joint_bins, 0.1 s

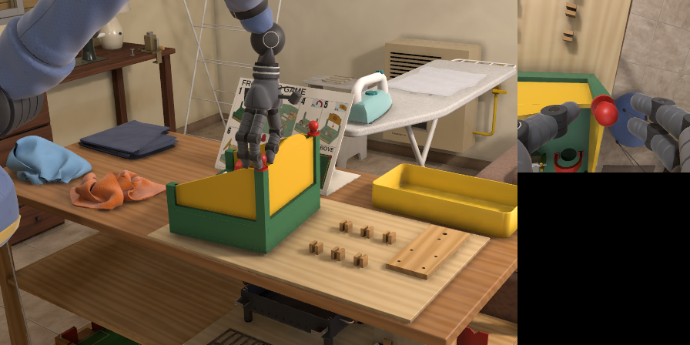R joints 2 132 -24 122 -59 32 -50, 406 -658 252, -18 4 -98, -96 22 19, 57, tips 0 -40 176, 15 41 178, -15 40 178. Torso joints 660. Base. Camera -1088 -1122 807, 89 28 -35, 29 -96 -4

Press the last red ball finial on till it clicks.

130 130 128 128 127 131 127 116 128 128 128 128 128 128 128 128 128 128 128 128 128
